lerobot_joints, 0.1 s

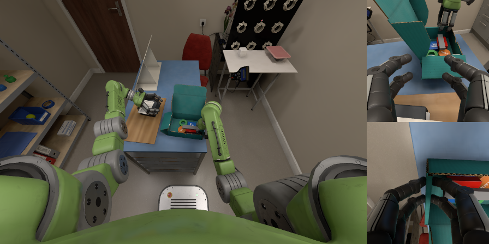R joints -12 -19 52 83 47 -135 -25, 475 -125 903, 17 -1 -99, 7 100 0, 2, tips 19 -7 145, 18 11 146, -18 9 145, -18 -10 145. L joints 18 37 27 25 118 -146 40, 595 157 991, -12 -88 -46, -98 17 -7, 55, tips 19 36 147, 18 -36 147, -18 -36 146, -18 36 147. Torso joints 745. Base. Head 0 57. Camera 103 1 1578, 54 0 -84, 0 -100 0
{"right_j1.pos": -12.1, "right_j2.pos": -18.9, "right_j3.pos": 51.9, "right_j4.pos": 82.7, "right_j5.pos": 47.3, "right_j6.pos": -134.6, "right_j7.pos": -24.9, "right_grip.pos": 2, "right_thumb_x.pos": 18.6, "right_thumb_y.pos": -7.3, "right_thumb_z.pos": 145.4, "right_index_x.pos": 18.4, "right_index_y.pos": 11.2, "right_index_z.pos": 145.6, "right_middle_x.pos": -18.4, "right_middle_y.pos": 8.8, "right_middle_z.pos": 145.3, "right_ring_x.pos": -18.4, "right_ring_y.pos": -9.9, "right_ring_z.pos": 145.4, "left_j1.pos": 18.4, "left_j2.pos": 36.9, "left_j3.pos": 26.6, "left_j4.pos": 24.6, "left_j5.pos": 117.9, "left_j6.pos": -146.2, "left_j7.pos": 40.0, "left_grip.pos": 44, "left_thumb_x.pos": 18.7, "left_thumb_y.pos": 35.6, "left_thumb_z.pos": 146.6, "left_index_x.pos": 18.4, "left_index_y.pos": -35.8, "left_index_z.pos": 146.8, "left_middle_x.pos": -18.4, "left_middle_y.pos": -35.7, "left_middle_z.pos": 146.2, "left_ring_x.pos": -18.4, "left_ring_y.pos": 35.9, "left_ring_z.pos": 146.5, "t1.pos": 745.2, "forward.pos": 0.0, "left.pos": 0.0, "turn_left.pos": 0.0, "pan.pos": 0.1, "tilt.pos": 57.2}

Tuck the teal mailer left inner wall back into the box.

{"right_j1.pos": -12.1, "right_j2.pos": -18.8, "right_j3.pos": 51.5, "right_j4.pos": 82.8, "right_j5.pos": 47.1, "right_j6.pos": -134.1, "right_j7.pos": -25.5, "right_grip.pos": 0, "right_thumb_x.pos": 18.3, "right_thumb_y.pos": 23.5, "right_thumb_z.pos": 124.3, "right_index_x.pos": 18.4, "right_index_y.pos": -32.2, "right_index_z.pos": 113.2, "right_middle_x.pos": -18.4, "right_middle_y.pos": -31.2, "right_middle_z.pos": 115.2, "right_ring_x.pos": -18.4, "right_ring_y.pos": 32.0, "right_ring_z.pos": 114.5, "left_j1.pos": 18.1, "left_j2.pos": 36.5, "left_j3.pos": 26.9, "left_j4.pos": 25.8, "left_j5.pos": 119.3, "left_j6.pos": -150.0, "left_j7.pos": 34.0, "left_grip.pos": 44, "left_thumb_x.pos": 18.7, "left_thumb_y.pos": 35.8, "left_thumb_z.pos": 146.7, "left_index_x.pos": 18.4, "left_index_y.pos": -36.4, "left_index_z.pos": 146.8, "left_middle_x.pos": -18.4, "left_middle_y.pos": -36.0, "left_middle_z.pos": 146.2, "left_ring_x.pos": -18.4, "left_ring_y.pos": 35.5, "left_ring_z.pos": 146.5, "t1.pos": 745.0, "forward.pos": 0.0, "left.pos": 0.1, "turn_left.pos": 0.0, "pan.pos": 0.1, "tilt.pos": 57.2}
